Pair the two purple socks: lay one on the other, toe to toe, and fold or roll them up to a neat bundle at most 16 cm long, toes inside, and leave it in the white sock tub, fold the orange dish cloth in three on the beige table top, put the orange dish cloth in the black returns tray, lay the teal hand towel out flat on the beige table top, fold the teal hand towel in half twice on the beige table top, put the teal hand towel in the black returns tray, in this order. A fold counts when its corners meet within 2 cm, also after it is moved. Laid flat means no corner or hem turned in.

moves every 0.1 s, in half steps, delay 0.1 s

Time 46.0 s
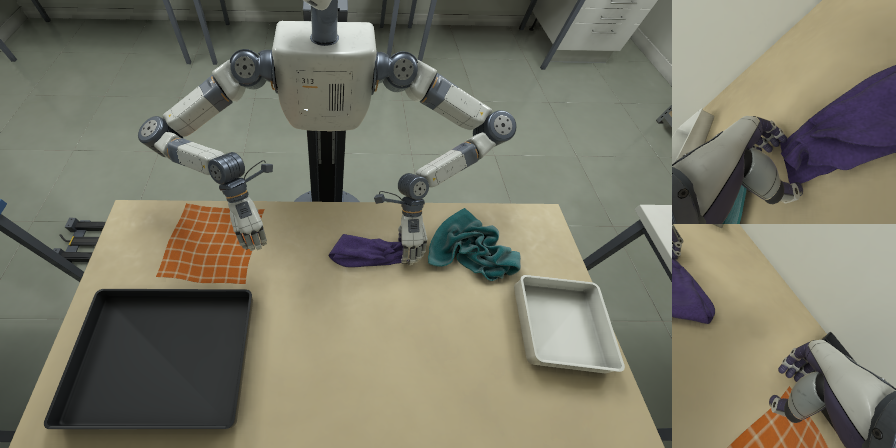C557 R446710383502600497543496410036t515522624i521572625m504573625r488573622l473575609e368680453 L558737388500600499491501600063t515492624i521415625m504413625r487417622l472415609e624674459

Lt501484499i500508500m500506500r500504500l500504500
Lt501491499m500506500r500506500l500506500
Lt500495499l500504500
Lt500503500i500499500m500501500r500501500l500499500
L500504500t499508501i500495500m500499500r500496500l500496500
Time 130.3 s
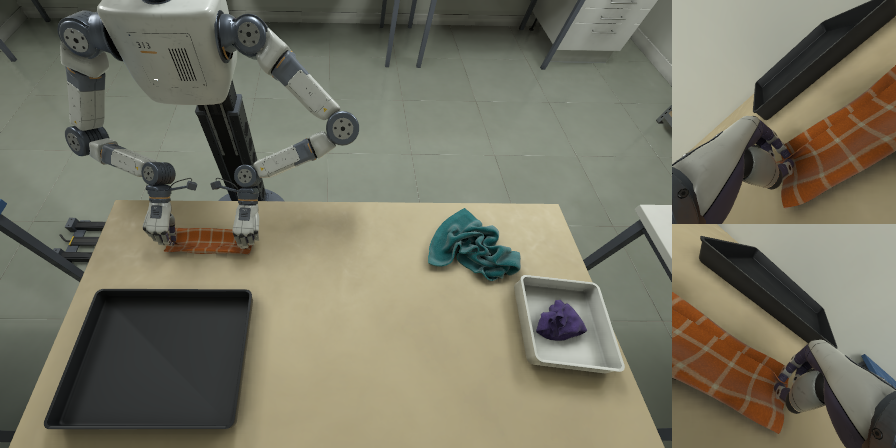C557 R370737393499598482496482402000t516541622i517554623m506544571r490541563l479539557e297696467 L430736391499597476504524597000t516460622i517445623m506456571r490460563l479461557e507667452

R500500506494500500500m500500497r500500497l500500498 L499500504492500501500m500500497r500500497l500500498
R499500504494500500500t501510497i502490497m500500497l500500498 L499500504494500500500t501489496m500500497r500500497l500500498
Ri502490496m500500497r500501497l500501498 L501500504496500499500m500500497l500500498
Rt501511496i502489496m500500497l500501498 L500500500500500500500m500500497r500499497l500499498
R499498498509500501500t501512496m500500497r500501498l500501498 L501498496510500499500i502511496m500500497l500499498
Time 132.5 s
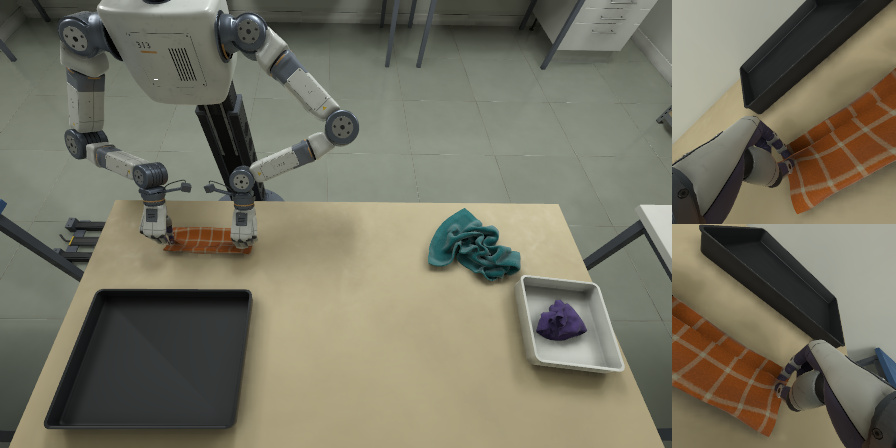C557 R370734392500600497496497400000t515541623i518553624m507545563r490543556l478542551e299695461 L430734390500600498505502600000t517460623i517446624m507455563r490457556l478458551e506663446

R496498476477500502500e493498505 L496498482477500502500
R497502486485500501500 L498502488485500501500
R501500496
hold
hold
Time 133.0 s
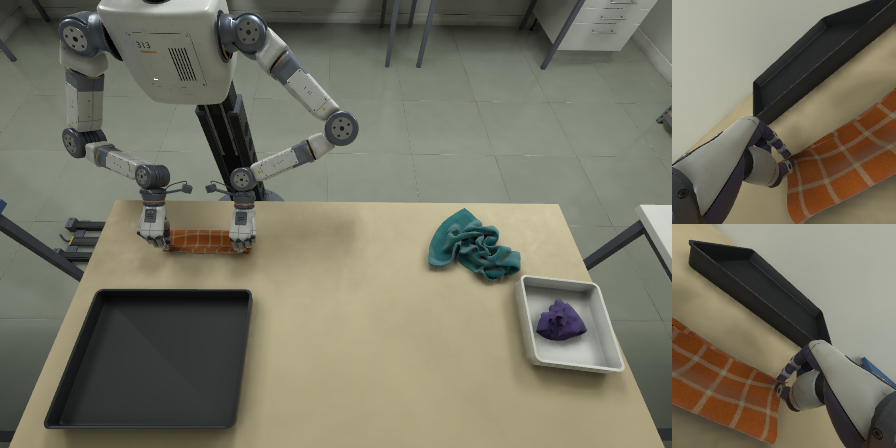C557 R369733387499599483496483402000t515541623i518553624m507545563r490543556l478542551e298695462 L429733386499598483504517598000t517460623i517445624m507455563r490457556l478458551e506665447

hold
R500500494496500499500 L499500498496500499500
R500502487491500499500t502512496i501490496 L500502494494500500500
R500502487t502510497i500492497 L500502494
R499500492t502509497 L500500494498500501500t500488496i501511496
R499498492t502505498i500495498m500500502r500499502l500499501 L500500494t500492497i501507497m500500502r500501502l500501501
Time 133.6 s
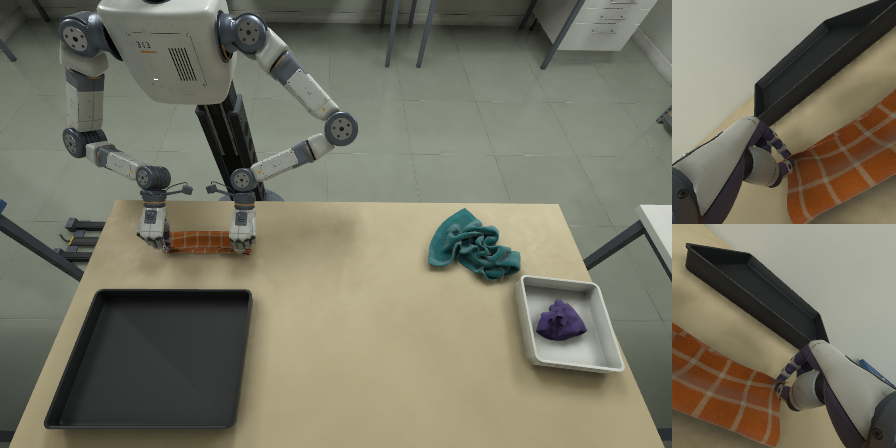C557 R369733385499598479496479402000t514541623i517553624m507545563r490543556l478542551e298695462 L429733385499598480504520598000t517460623i517445624m507455563r490457556l478458551e505666448

R500498494t502497500i500503500m500499504r500499503l500499503 L499500492t499502500i499499500m500501504r500502506l501501503
R500498494t502491501i499509501m500499509r500498508l501497506 L500498494t499508501i498493501m500501509r500501506l501503506
R500500494t501490501i498510501m500499505r500499505l501498507 L500498494t499512501i498490501m500501505r500502508l501502507
R500500494t500491501i498509501 L500498494i498491501m500500503r500501505
R500496494t500493501i499506501m500500502r500500502 L500496494t500507501i500494501m500500502r500501503
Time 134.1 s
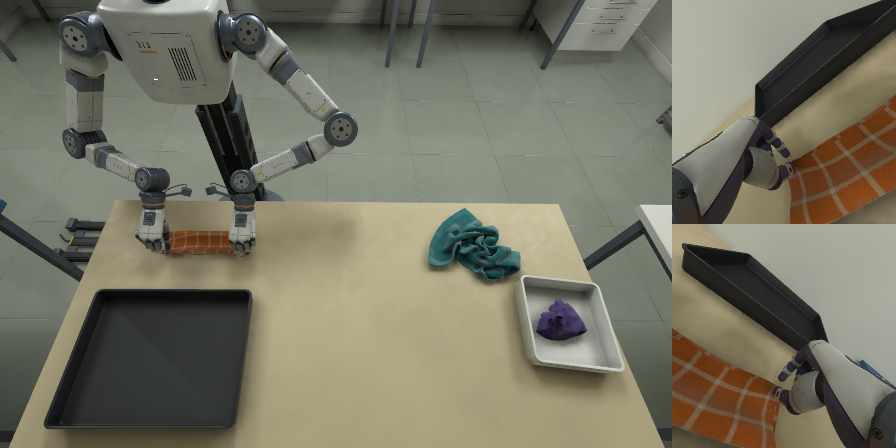C557 R369733383499598479496479402006t515532624i515562625m507544570r490541563l479539558e298695461 L429732383499598479504521598007t515469624i515438625m507456570r490459564l479461558e505665447

R499482496t500496500r500500502 L501480496t500503500i500497500l500500501
R500466500t500496500i500504500r500500502 L499464498t500504500i500496500m500500502
R501456510503500501500m499500502r500500502 L499456509502500499500m499500502
R502458525506500500500t500496500i500504500 L500460525506498500500t500505500i500495500
R506472549513498500500t500496500i500504500m500500502e492498501 L500474549513496500500m500500502
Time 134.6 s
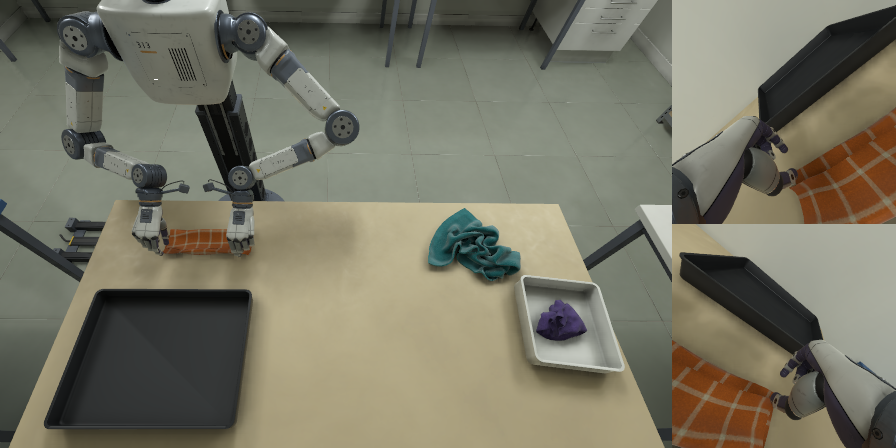C557 R369727383499598480496480402015t515525624i515568625m507544572r490541565l479539559e298694460 L429726383499598480504520598016t515475624i515432625m506456573r490460566l479461559e506663447

R509488567517496500500t500496500i500504500m500500501 L500488566516496499500t500504500i500496500m500500501
R508496565517496500500 L500496566516496499500e508492506
R508498552513496500500 L499498553513498500500
R504498530 L499498528508498499500
L499500509
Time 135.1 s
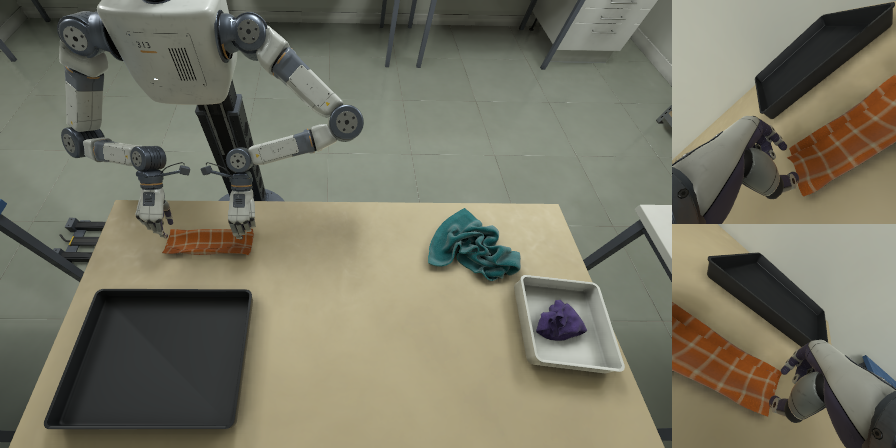C557 R371723398500600492499492400022t515521624i515573625m506544574r490541566l479539559e297695462 L429722398500600491501509600023t515479624i515427625m506456574r490460566l479461559e509661449

R500500500502500499500
hold
hold
R502510487496500501500t500502500 L501510491496500501500t500499500
R502520476494500500500t500506499i500495499m500500499r500500499 L500520481494500500500t500494499i500504499m500500499
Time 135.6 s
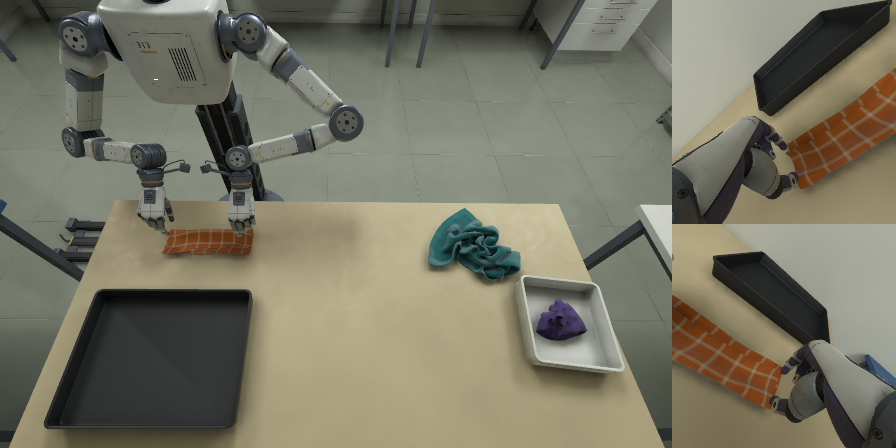C557 R371723399500600493499493400022t515521624i515573625m506544574r490541566l479539559e297695463 L429722399500600493501507600023t515480624i515427625m506456574r490460566l479461559e509661449

R502524470494500500500t500504500i500496500m500500501r500499500 L500524477494500500500t500496500i500504500m501500500
R502524470492500501500t500504500m500500499 L500524477492502501500t500497500i500503500m500500499
R502524470491500499500i499498501m500500501r500500501 L503524478492500501500t501493499i501507499m500500498r500500498l500499498
R503524473491500499500i500498500 L501524478491500499500t500497500i500504500m500500501r500500501l500499500
R501526478t501507498i501492498m500500499r500501498l500501499 L500526483t500501500i499500500m500500501r500500501l500500501
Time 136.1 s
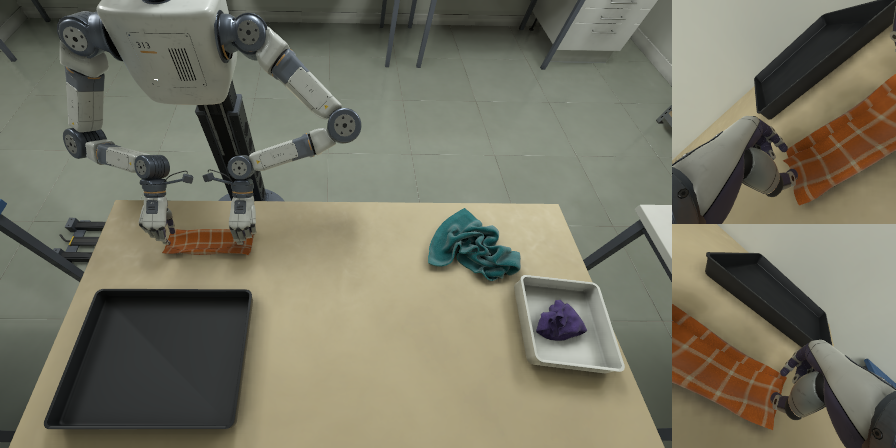C557 R372728392500599487499487401015t515526624i515570625m506543574r490540566l479539559e298695462 L429728393500599487501513599015t515474624i516432625m506456573r490460565l479461559e507664449

R501528485496500501500t500502500i500496499m500501500r500500499l500501500 L500530489496500501500t500498500i500502500m500500501r500500501l500500501
R502530493t501507498i501492498m500500498r500500498l500500499e500500500 L501530496498500501500t500500501i500501501
R502528499t499500501i499499501m500500501r500500501l500500501 L500528500t500497500i500504500r500500499
R499516503496500499500t500501500i500499500 L501516502496500499500i499502500r499500500
R499506504493500498500t499499501i499501501 L499506504494500500500t500495499i500504499
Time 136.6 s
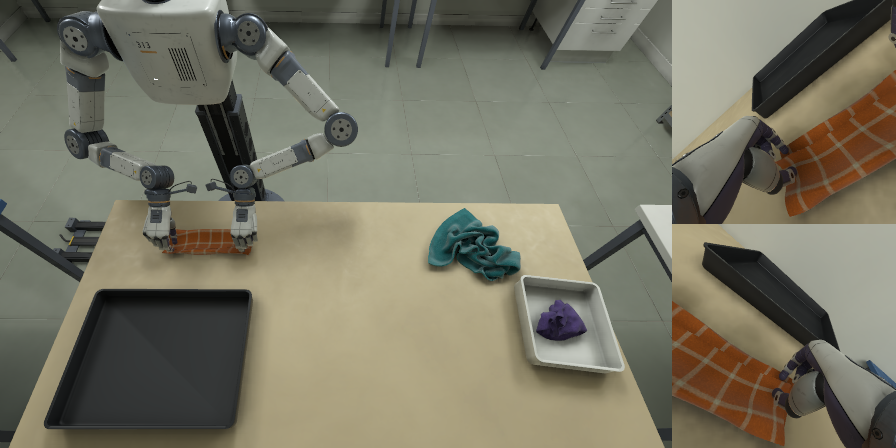C557 R372736388499599484499484401005t516532623i516562624m506543573r490540565l478539559e299695462 L429735390500599484501516599011t515471624i516435626m506457574r490460566l478461559e505667449

R500502506494500500500t500501500i500498500 L500502506494500500500t500490498i501509498m500500497r500500498l501500498
R500502506494500500500t500507498i501492498m500500497r500500498l501500498 L500502506494500500500t501485496i502515495r500500497
R500502506494500500500t501513496i502485495r500500497 L501502504492500501500t501487496i502513495m500500497l501500497
R500502506494500500500t501513496i502487495m500500497r500500497l501500497 L499500504492500501500t501491497i501509497m500500497r500500497
R500500506492500501500m500500497r500500497 L500500506492500501500m500500497r500500497l501500498
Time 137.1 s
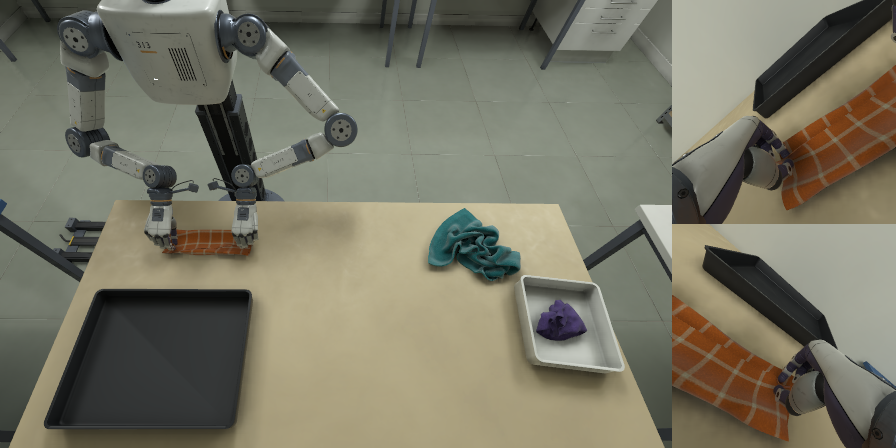C557 R372736390500598478499478402000t515539622i517555623m506543572r490540564l479539558e298696465 L429736391500598478501522598000t516460622i517445623m507456571r490460563l479460557e505669452

R500500506492500501500i501492497m500500497r500500497l501500498 L500500506494500500500m500500497l500500498
R500500506494500500500m500500497r500500497l500500498 L500500506494500500500t501491497i502509497m500500497r500500497l500500498e501500502
R499500504494500500500t501509497i502491497m500500497r500500497l500500498 L499500504494500500500t501490497i502510497m500500497l500500498
Ri502490497m500500497l500500498 L501500502496500499500i502510496m500500497r500499497l500499498
Rm500500497r500501497l500501498 L501500502500500500500t501489497i502511496m500500497l500499498
